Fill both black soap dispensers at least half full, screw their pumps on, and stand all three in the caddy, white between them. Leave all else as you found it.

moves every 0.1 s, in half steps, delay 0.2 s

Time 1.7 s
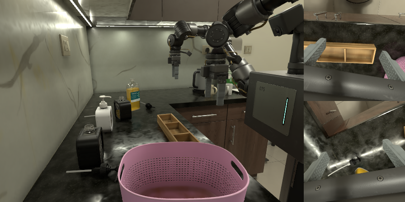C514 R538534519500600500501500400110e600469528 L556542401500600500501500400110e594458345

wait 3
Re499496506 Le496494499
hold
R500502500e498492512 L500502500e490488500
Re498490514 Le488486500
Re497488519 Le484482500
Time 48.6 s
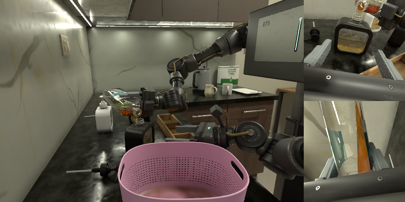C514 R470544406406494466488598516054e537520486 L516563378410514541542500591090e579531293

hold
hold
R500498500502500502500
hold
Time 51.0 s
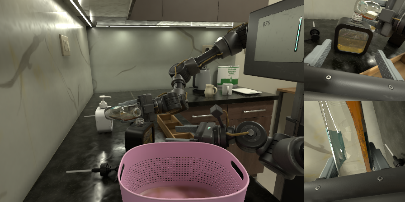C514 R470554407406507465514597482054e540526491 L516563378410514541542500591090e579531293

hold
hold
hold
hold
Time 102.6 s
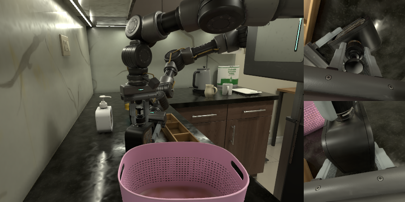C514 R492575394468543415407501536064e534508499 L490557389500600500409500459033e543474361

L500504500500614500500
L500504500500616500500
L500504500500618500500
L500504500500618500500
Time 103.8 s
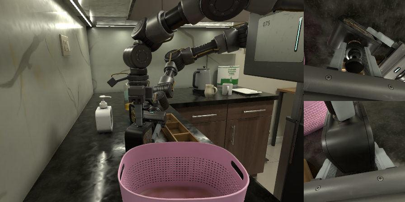C514 R492575394468543415407501536064e534508499 L490557389500600499518501598033e543467361

L502502500500616500500e500502502
L502502500500616498500e498506500
L502502500500614498500
L502502500500614498500e500502504
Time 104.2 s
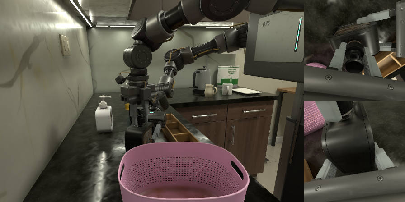C514 R492575394468543415407501536064e534508499 L490557389500600500582500557033e543467360

L502500500500614498500
L502500500500600498500e500500504
L502500500500582498500
L502500500500552498500
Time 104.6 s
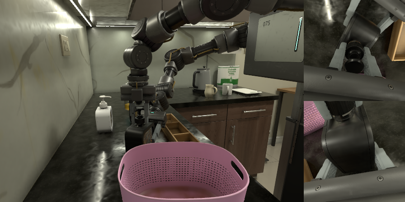C514 R492575394468542415407501536064e534508499 L490557389500600500599500483033e543466360

hold
hold
hold
hold
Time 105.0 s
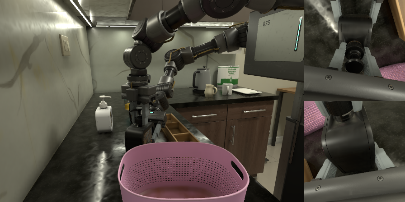C514 R492575394468542415407501536064e534508499 L490557389500600500584500446033e543465360

L502500500500500500540
L502500500500500500540
L502500500498500498540
L500500500498500498540
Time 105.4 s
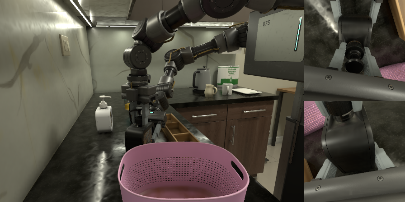C514 R492575394468542415407501536064e534508499 L490557389500600500584500446033e543465360

L500500502500500500540
L500498500500500500528
hold
hold
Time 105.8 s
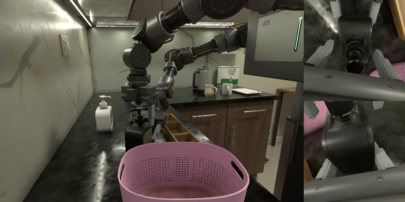C514 R492575394468542415407501536064e534507499 L490557389500600500584499446089e544466361

L502500500500498500500
L502500500500464500500
L502500500500420502500
L500500500500392502500
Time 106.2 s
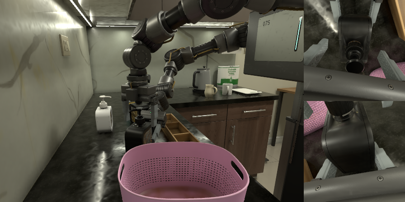C514 R492575394468542415407501536064e534508499 L490557389501600500584499446102e544466361

L500500500500384500500
L500500500500384500500
L502500500498382500500
L502500500498382500500e498512502
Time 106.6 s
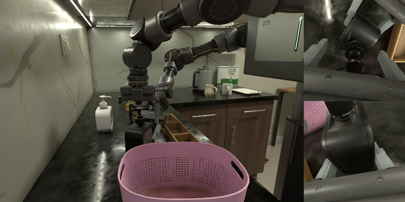C514 R492575394468542415407501536064e534508499 L490557389500600500600500507102e543470360

L500500500500382500500e502502504
L500498500500384500500e500496500
L500498500500382500500e500500500
L502498500498382500500e498500500
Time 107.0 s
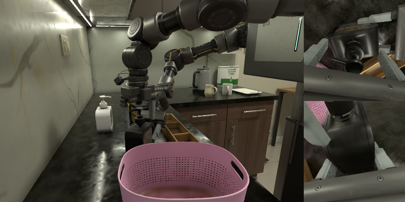C514 R492575394468542415407501536064e534508499 L490557389501600500564500577102e543473361

L502500500498382500500e500498502
L500500500498384500500
L500500500500382502500e502500496
L502500500500382502500e501498494
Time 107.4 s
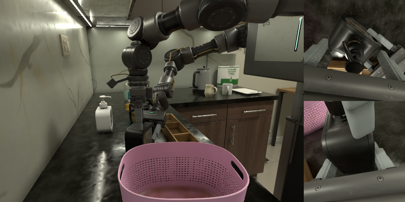C514 R492575394468542415407501536064e534508499 L491557389501600500499500600102e543472361

L502498500500384500500e502496500
L502500500500382500500e502502502
L500500500498382500500e498500500
L500498500498382500500e498496500
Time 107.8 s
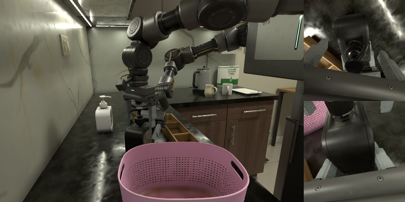C514 R492575394468542415407501536064e534507499 L490557389500600500421500561102e543472361

L502498500500382500500e500498498
L502500500500382500500e500500500
L500500500500382500500
L500500500500382500500e500502500
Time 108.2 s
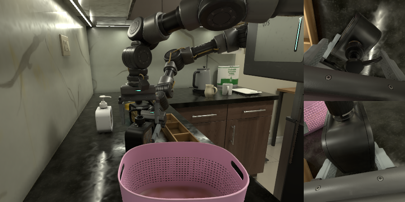C514 R492575394468542415407501536064e534508499 L490557389500600500401500485102e543472361

L502500500500382500500e502494498
L502498498498382500500e500494500
L500498500500384500500e500498500
L500500500500396500500
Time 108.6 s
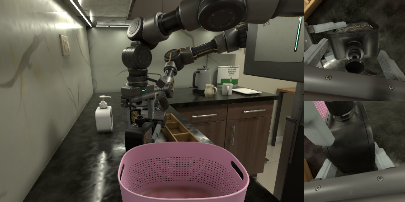C514 R492575394468542415407501536064e534508499 L490557389501600500442500418102e543472361

L500500500500414500500
L502500500500446500500
L502500500
hold
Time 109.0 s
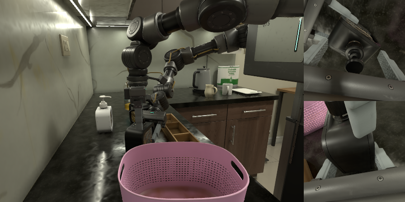C514 R492575394468542415407501536064e534508499 L490557389501600500509500400102e543474361

hold
L500498500498500500500
hold
L502498500500500500460
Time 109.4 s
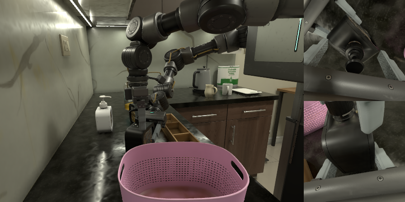C514 R492575394468542415407501536064e534508499 L490557389501600500519500402102e543474361

L502500500500500500460
L500500500500500500460
L500500500500500500460
L502500500500500500460
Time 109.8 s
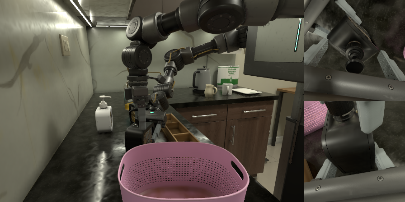C514 R492575394468542415407501536064e534508499 L491557389501600500520499402097e543474361

L502500500500500500460
L502500500500500500460
L500498500500500500461
hold
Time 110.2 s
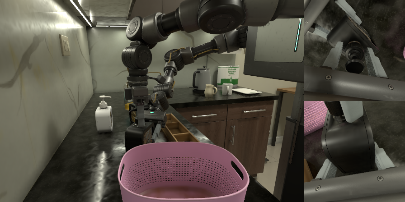C514 R492575394468542415407501536064e534508499 L491557389501600499520499402039e543474361

hold
L500500500
L502504500
L502506500500516502500
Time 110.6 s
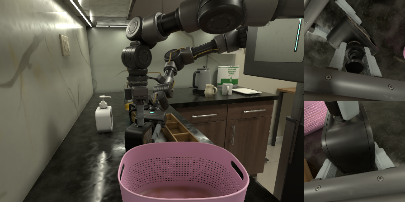C514 R492575394468542415407501536064e534508499 L490557389501600499520499402033e543474362

L500506500500558500500
L500506500500596500500e499478494
L500506500500616500500
L500506500502620500500
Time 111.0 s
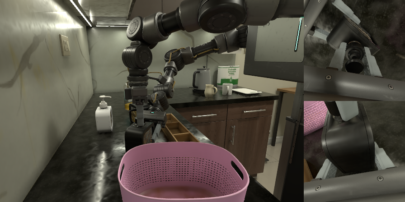C514 R492575394468542415407500536064e534508499 L491557389500600500505500400033e543474361

L500504500502620500500
L500504500502620500500e502490502
L502504502500620498500e500498502
L502504502500618498500e498504498
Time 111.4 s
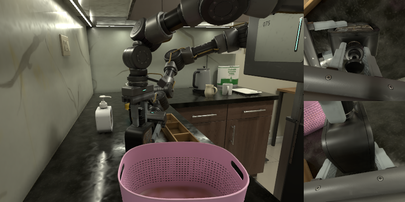C514 R492575394468542415407501536064e534508499 L490557389500600499433500426033e543468361

L502504502502620498500
L502504500502620498500e500502500
L502504500500620498500e500504504
L502504500500618498500e500506504
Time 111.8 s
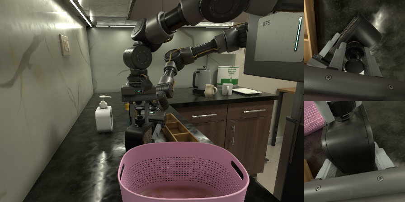C514 R492575394468542415407501536064e534508499 L490558389500600499400500497033e543467360

L502502500500618498500e500504504
L502502500500618498500e500502504
L502502500500620498500e501504506
L502502500500618498500e501506508
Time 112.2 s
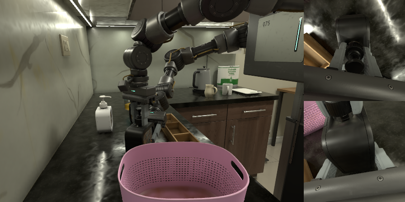C514 R492575394468542415407501536064e534508499 L490558389500600500429500570033e543468360

L502502500500618498500e501504506
L502502500500618498500e501502506
L502502500498618500500e500500504
L502502500498618500500e501502506
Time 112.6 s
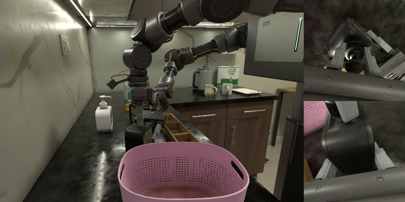C514 R492575394468542415407501536064e534508499 L490558389500600500502500600033e543468360

L502502498498618500500e500502504
L502500498498616498500e501502508
L500500498498618500500e500500504
L500500500500612500500e500500502
